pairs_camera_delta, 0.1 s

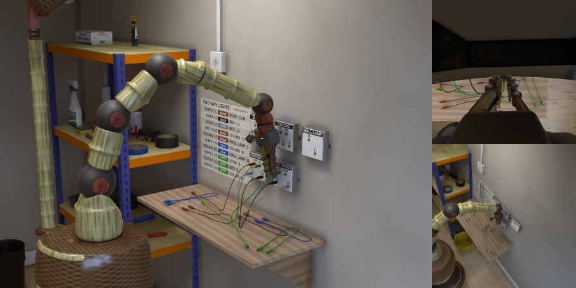R 217 110 2227, 16 93 34, 58 18 -79, 10. Base. Camera 854, 0 -97 -24

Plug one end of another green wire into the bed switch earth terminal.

position x=+2 y=-3 z=+0 rotation rx=+0.1 ry=+0.1 rz=-0.2 grip=-5
